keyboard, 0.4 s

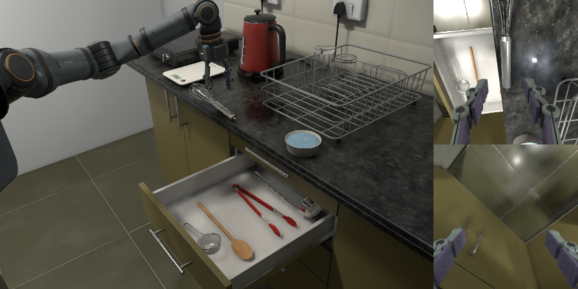R 13 585 203, 0 100 0, 19 0 98, 106. L -18 453 1063, 12 99 -4, 86 -8 51, 52. Camera 837, -4 53 85, 100 7 0

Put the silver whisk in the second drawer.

L> d1 r1 w2
